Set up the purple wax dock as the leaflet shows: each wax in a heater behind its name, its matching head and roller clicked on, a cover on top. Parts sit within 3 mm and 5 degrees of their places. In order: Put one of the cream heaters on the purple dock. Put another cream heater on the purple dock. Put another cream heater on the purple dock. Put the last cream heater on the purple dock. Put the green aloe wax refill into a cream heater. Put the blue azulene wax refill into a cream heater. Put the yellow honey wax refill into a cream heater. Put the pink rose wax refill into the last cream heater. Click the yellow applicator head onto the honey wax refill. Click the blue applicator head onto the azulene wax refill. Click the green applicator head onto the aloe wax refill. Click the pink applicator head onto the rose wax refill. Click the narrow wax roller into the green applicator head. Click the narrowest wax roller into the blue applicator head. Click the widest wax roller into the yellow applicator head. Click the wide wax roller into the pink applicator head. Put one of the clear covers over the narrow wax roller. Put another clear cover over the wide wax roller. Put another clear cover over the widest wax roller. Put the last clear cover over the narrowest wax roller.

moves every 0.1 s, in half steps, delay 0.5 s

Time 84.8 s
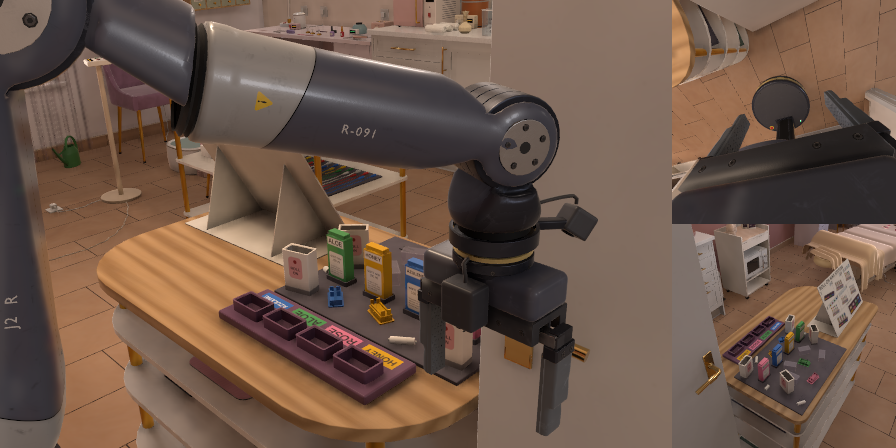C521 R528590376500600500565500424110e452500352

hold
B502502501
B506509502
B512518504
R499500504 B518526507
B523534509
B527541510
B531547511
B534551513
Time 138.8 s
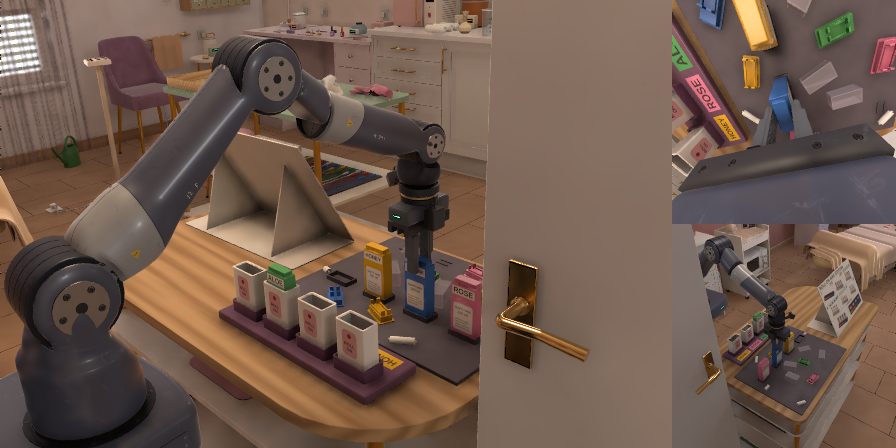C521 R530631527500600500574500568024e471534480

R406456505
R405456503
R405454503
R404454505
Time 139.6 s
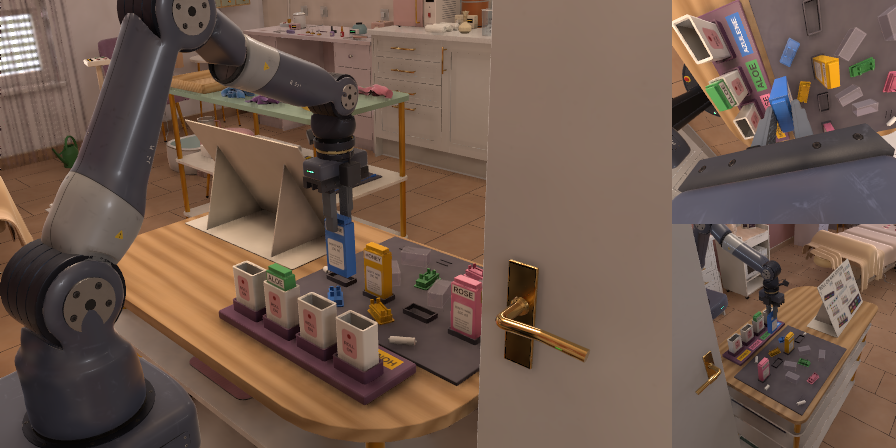C521 R491610530500600500574500567024e443511471

R415520503
R438532502
R458530501
R482518499
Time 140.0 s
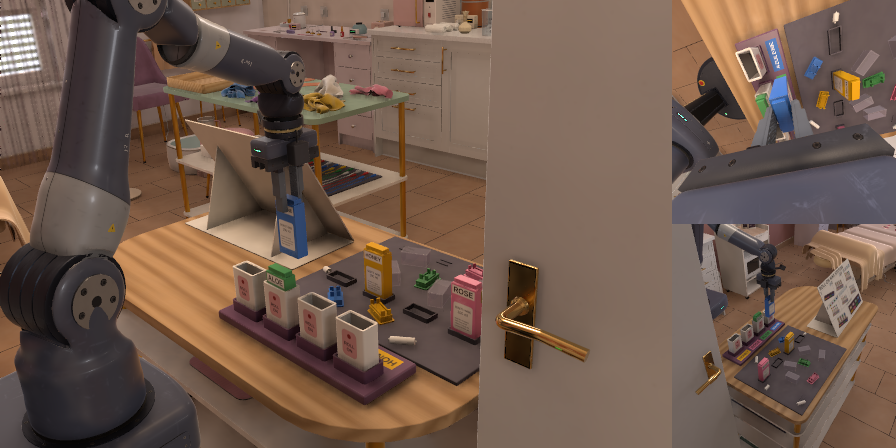C521 R470601531500600500574500567024e431505465

hold
hold
hold
hold
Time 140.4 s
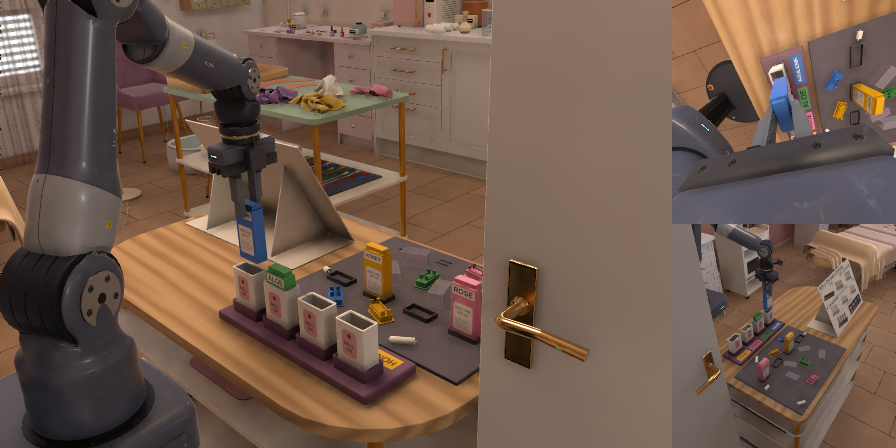C521 R455607532500600500574500567024e427504465

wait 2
R500508500
R500518500
R500524498
R500526498
R500540498
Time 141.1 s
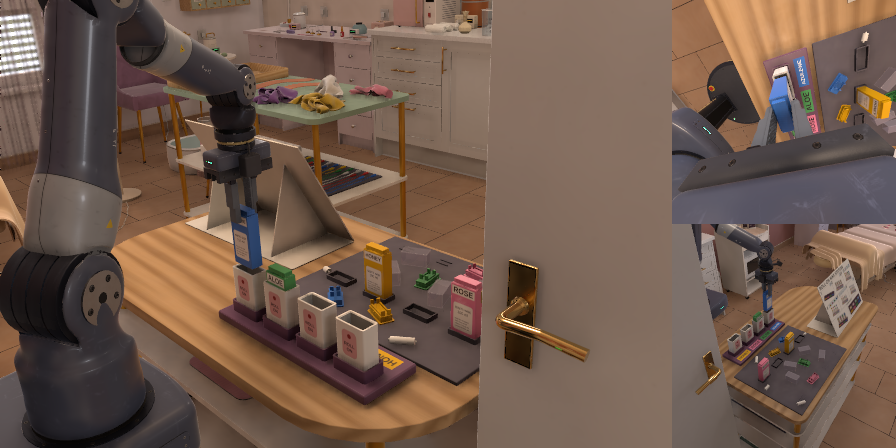C521 R455607532500600500574500568024e427504465

R500554498
R500558498
R502556500
R502544498
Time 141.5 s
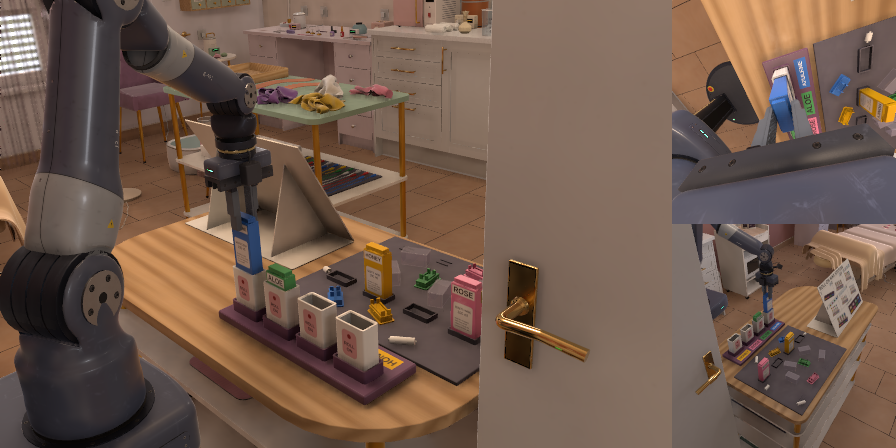C521 R454613532500600500574500568024e428505468

R500530498
R500512498
R500502498
hold
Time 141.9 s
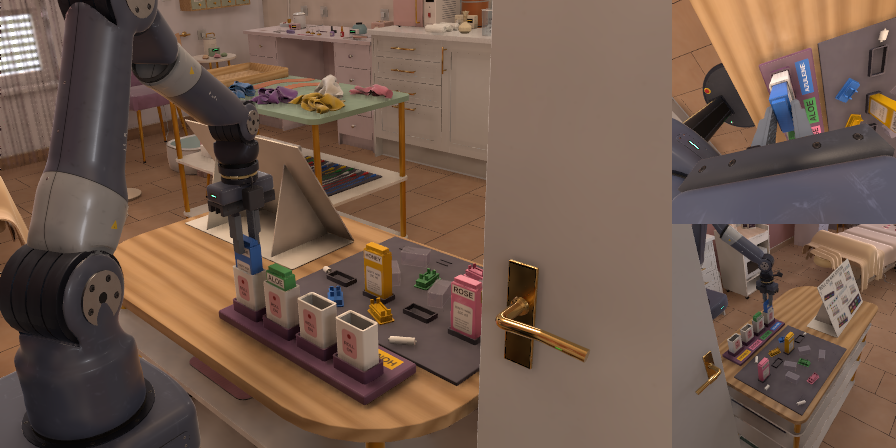C521 R454625532500600500574500568024e431509475

hold
R500500498500500500515
hold
hold
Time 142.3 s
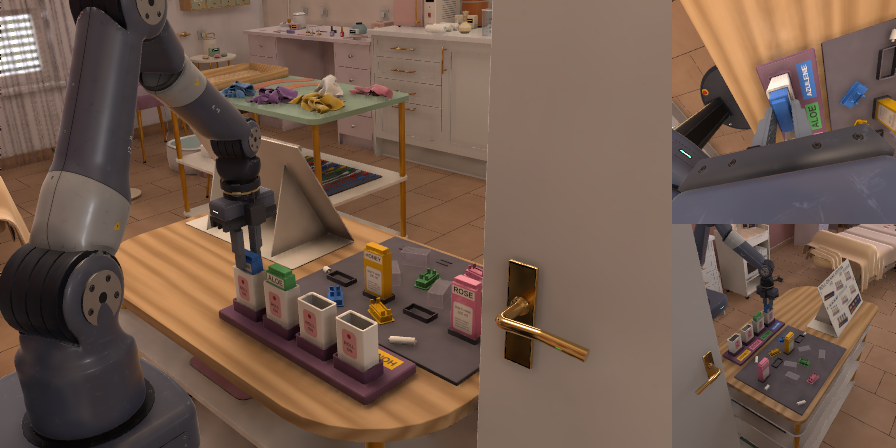C521 R454629532500600500574500568024e432510477

hold
R502486498
R502462498
R516440501
R542428508
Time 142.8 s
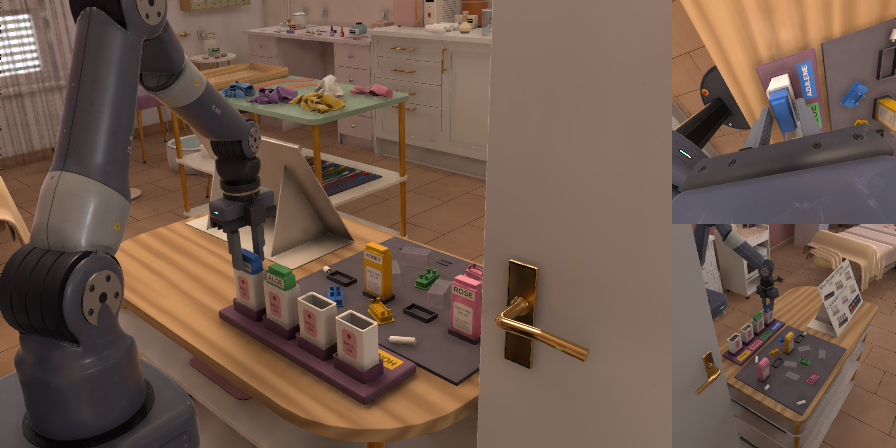C521 R454630532500600500574500568039e432510477

R569446513
R592482520
R603512524
R607522524
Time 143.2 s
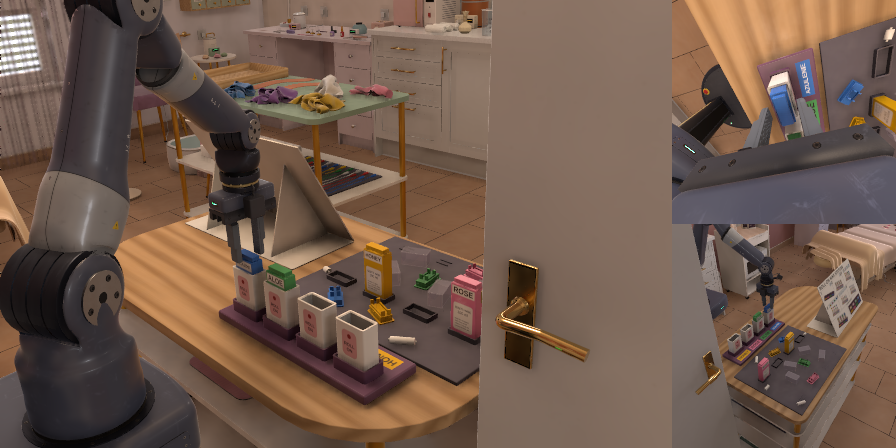C521 R456622533500600500574500568039e430508473

R607526524
R605526524
R605526524
R601526523502502498500
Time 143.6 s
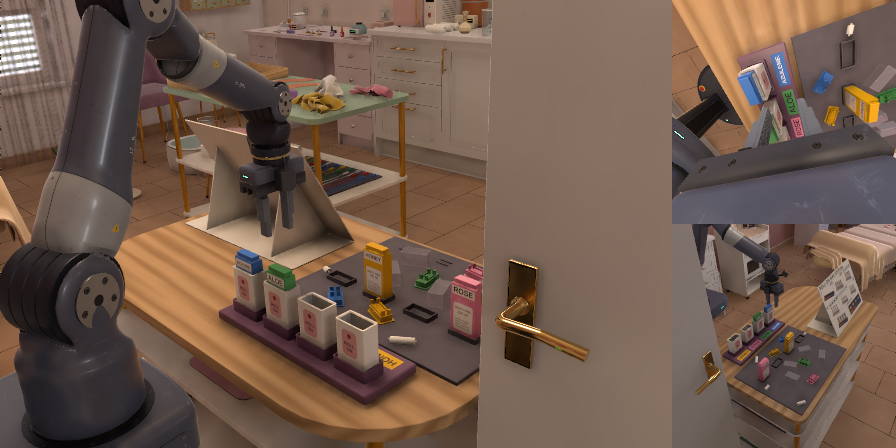C521 R474617537499600500574501568039e438511476

R588524518
R569518513
R540510508
R516502501
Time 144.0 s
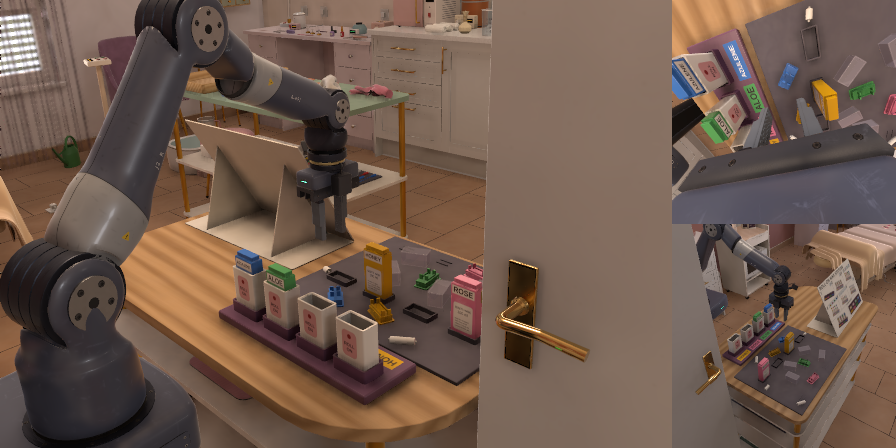C521 R498623543499600500574501568039e452523484

hold
hold
hold
hold
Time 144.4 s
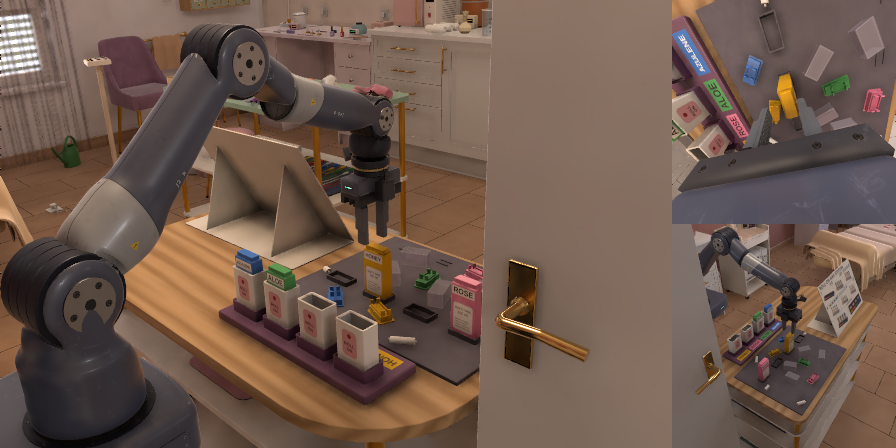C521 R513627546499600500574500567039e462533488

hold
R498498498
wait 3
R498516498500498500500
R498532498
R498538498
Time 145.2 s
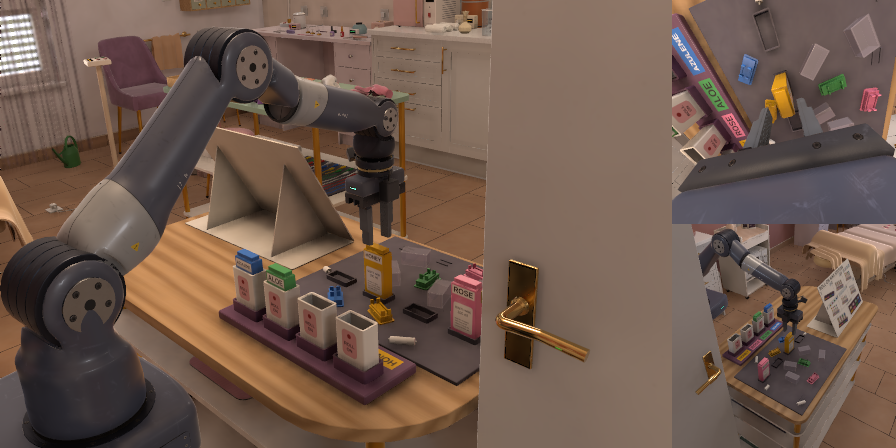C521 R513627546500600500574500567039e462533488

R500534498
R500520498
hold
hold
R500498498500500500462
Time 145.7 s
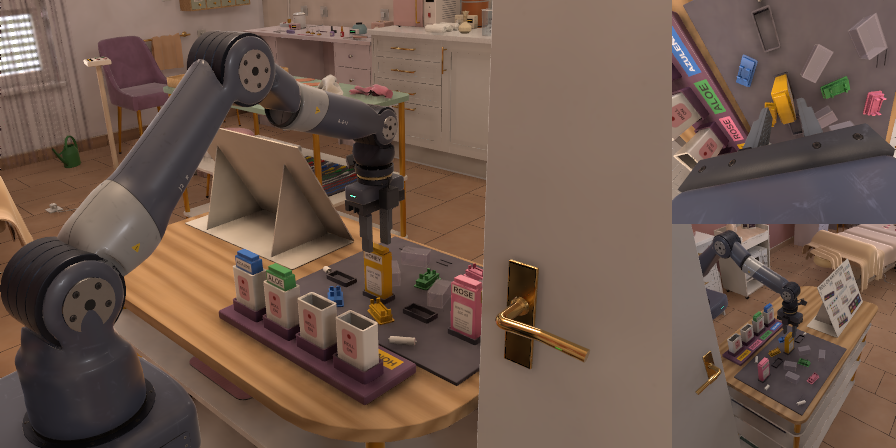C521 R513633546500600500574500568039e463535489

hold
hold
hold
R500494498
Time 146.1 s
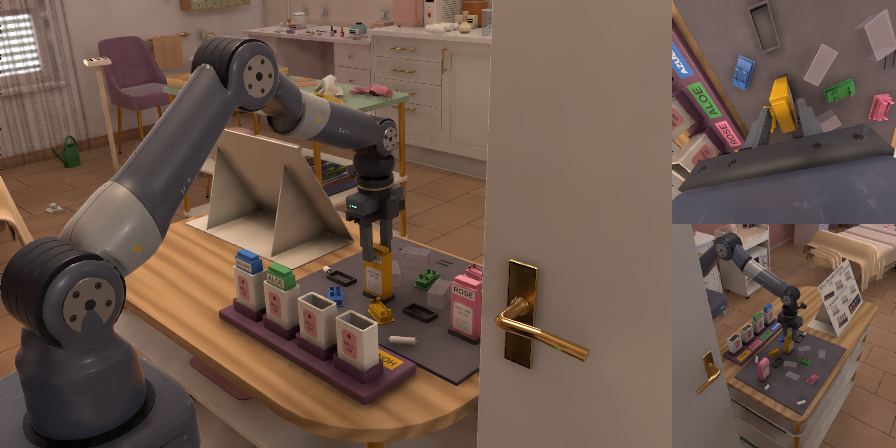C521 R513636546500600500574500568039e463536490

R500476498
R497454492
R493444467
R488444439
